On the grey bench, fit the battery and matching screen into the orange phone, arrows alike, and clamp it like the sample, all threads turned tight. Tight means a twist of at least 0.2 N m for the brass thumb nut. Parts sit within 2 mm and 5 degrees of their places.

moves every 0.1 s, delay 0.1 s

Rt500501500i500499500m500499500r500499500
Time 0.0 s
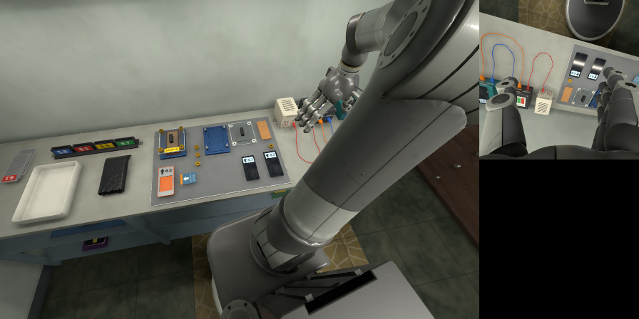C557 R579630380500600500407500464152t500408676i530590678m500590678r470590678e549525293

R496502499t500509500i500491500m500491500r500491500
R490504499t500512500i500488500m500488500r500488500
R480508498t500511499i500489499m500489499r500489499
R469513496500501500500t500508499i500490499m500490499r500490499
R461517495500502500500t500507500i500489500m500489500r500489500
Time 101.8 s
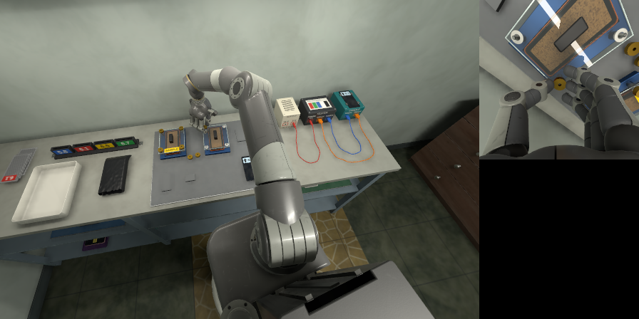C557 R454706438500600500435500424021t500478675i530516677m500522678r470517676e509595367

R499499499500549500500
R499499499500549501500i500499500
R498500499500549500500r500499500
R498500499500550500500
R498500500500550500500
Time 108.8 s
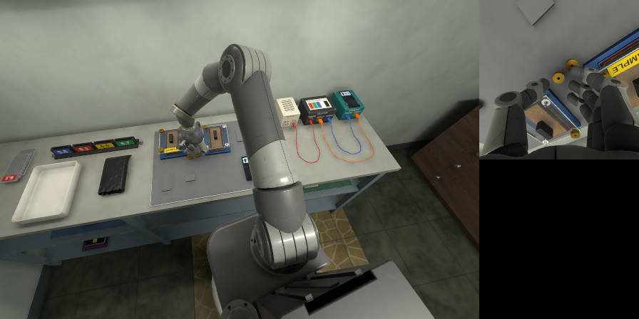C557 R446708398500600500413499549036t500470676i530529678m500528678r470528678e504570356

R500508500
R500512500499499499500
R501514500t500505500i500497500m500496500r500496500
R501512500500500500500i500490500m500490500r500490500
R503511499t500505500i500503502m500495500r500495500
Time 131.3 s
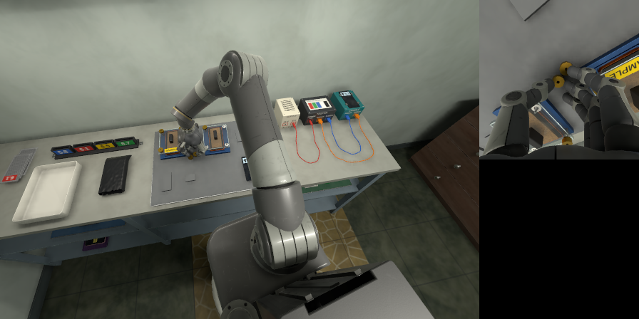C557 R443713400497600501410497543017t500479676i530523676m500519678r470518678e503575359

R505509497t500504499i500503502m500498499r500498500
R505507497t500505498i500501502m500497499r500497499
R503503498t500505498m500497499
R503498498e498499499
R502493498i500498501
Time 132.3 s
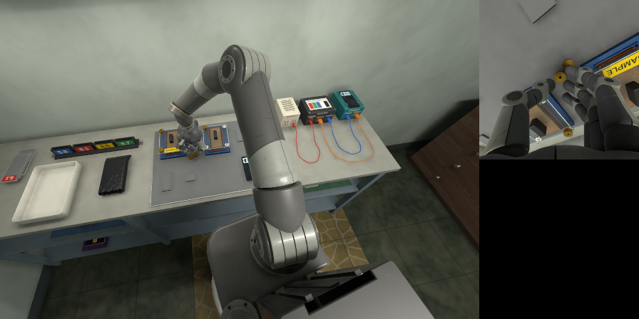C557 R444707399500600501409500542014t500480676i530519678m500518678r470518678e504571357

R500496500
hold
hold
hold
Rt500492500i500508500m500508500r500508500
Rt500490500i500510500m500510500r500510500
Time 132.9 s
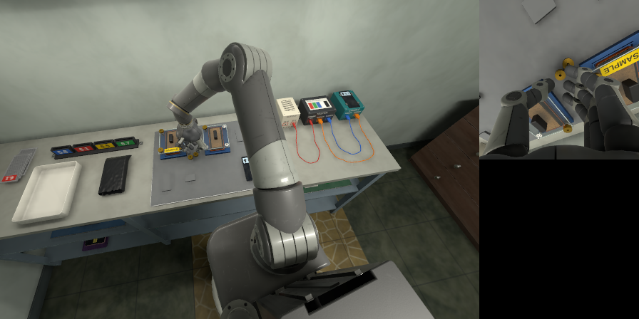C557 R444705399500600501409500542016t500479676i530519678m500518678r470519678e505570356

Rm500509500
hold
hold
hold
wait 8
R500499500500503500500
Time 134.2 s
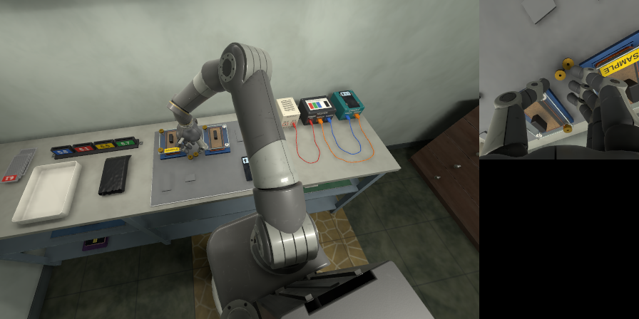C557 R444705399500600501409500542036t500470676i530528678m500528678r470528678e505570356

R500499500500506500500
R500499500500510500500
R500498500500513500500
R500498500500516500500
R499498500500518500500
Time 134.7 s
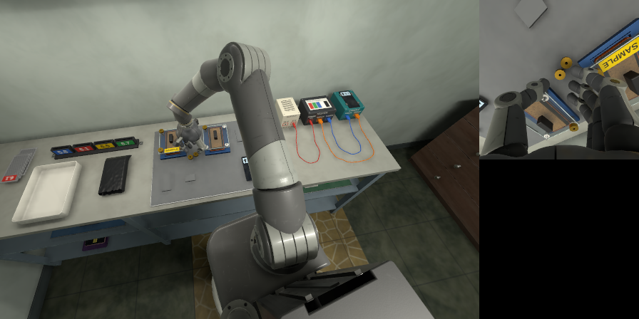C557 R444704399500600501416500555036t500470676i530528678m500528678r470528678e504569355

R499498500500518500500
R499498500500517500500
R499500500500517500500
R500501501500518500500
R500502500500518500500
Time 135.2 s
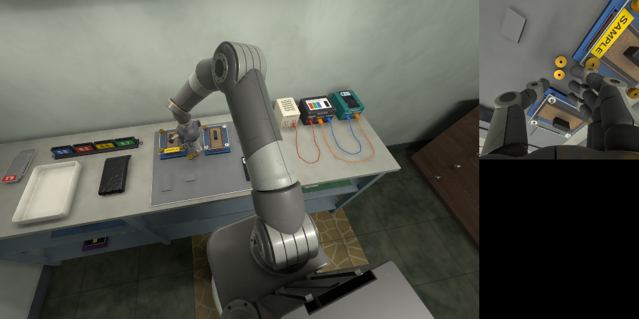C557 R444703399501600500440500580036t500470676i530528678m500528678r470528678e500567353

R500502500500517500500
R500502500500517500500
R500503500500516500500
R500506500500513500500
R500509500500508500500e499505503
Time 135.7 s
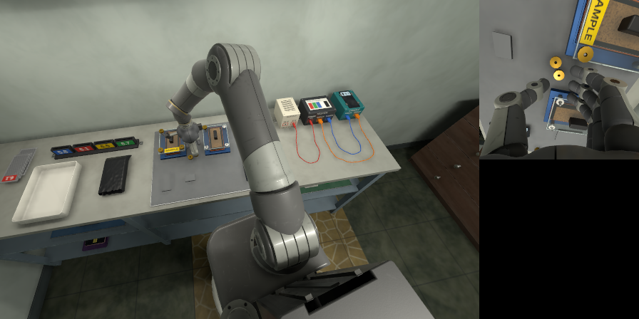C557 R444705399501600500470500595036t500470676i530528678m500528678r470528678e497567352

R500509500500504500500
R500507500
hold
hold
R501500500
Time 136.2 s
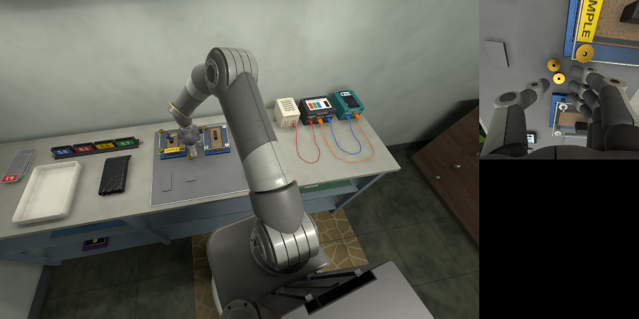C557 R444709399501600500478500597036t500470676i530528678m500528678r470528678e496570353

hold
hold
hold
hold
R500504500
R500508500500500501500
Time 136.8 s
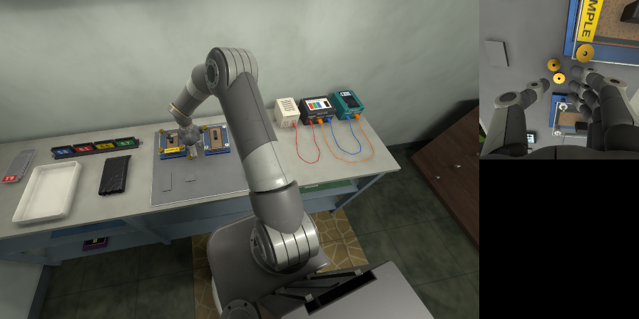C557 R444709399501600500478500597036t500470676i530528678m500528678r470528678e496570354

R500512500
R500514500t500504500i500495500m500496500r500496500
R500513500t500505500i500494500m500495500r500495500
R500508500t500505500m500495500r500495500
R500503500t500505500i500494500m500495500r500495500
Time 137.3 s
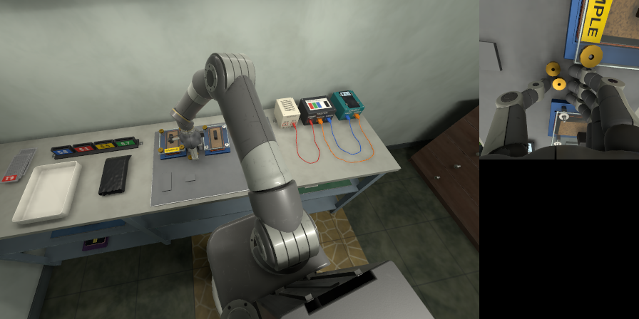C557 R444716399500600500478500597029t500473676i530524678m500525678r470525678e496574355

Rt500505500i500495500m500495500r500495500
Rt500501500i500499500m500499500r500499500
Rt500504498i500498499m500498499r500499499
Rt500506498i500498499m500497499r500498499
hold
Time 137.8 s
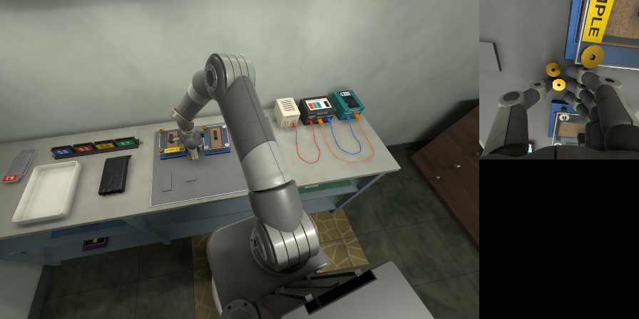C557 R444716399500600500478500597022t500476675i530519678m500522678r470520677e495574356

hold
Rm500496499
R500498500i500499500
R500496500
R500493500
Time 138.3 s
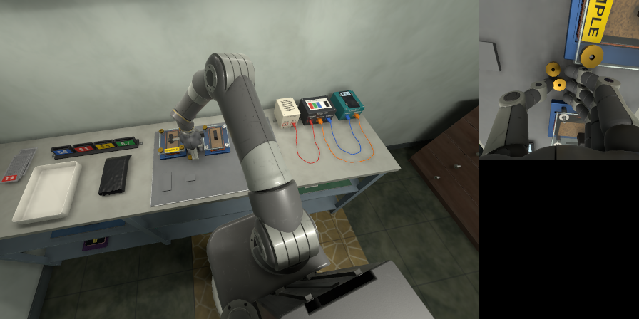C557 R444715399500600500477500597021t500478675i530518677m500522678r470519677e495574355

R500490500
R500487500
R500485500
R501485500
R500486500
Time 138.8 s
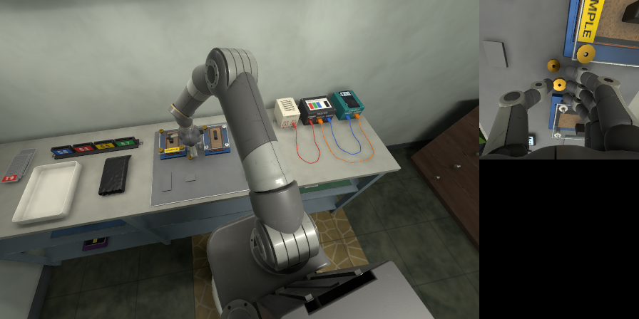C557 R444709399500600500477500597021t500478675i530517677m500522678r470519677e496570354

R500490500
R500493500
R500496500
hold
hold
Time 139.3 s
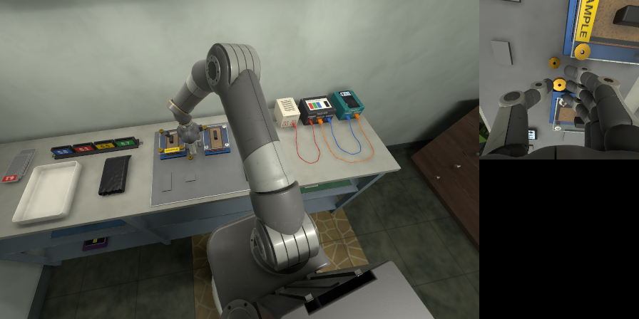C557 R444705399500600500478500597021t500478675i530517677m500522678r470519677e498567352

hold
R500495500
R500491500500497500500
R501493500500481500500
R501498499500465500500
R500500500500458500500e513506508
